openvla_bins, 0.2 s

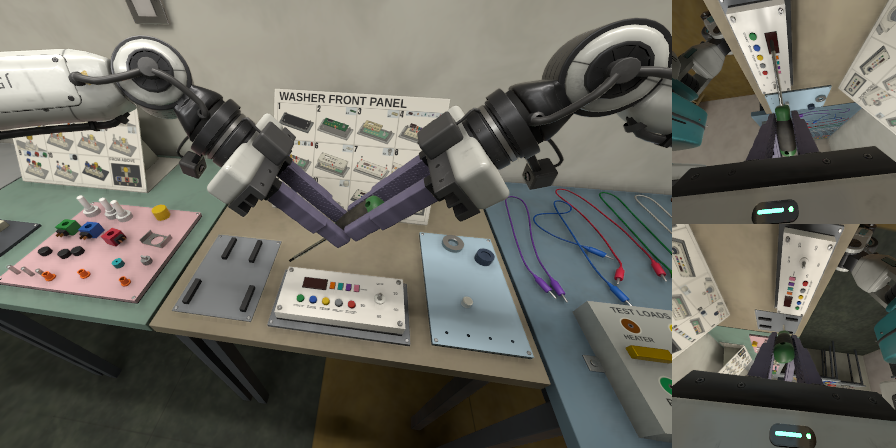R 30 -6 356, -69 45 57, -13 69 -71, 32. L 6 5 371, 70 57 43, 13 -70 70, 29. Base. Camera 449, 0 -71 -70

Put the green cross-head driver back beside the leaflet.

128 128 128 127 128 128 91 128 128 128 128 128 128 0 128 128 128
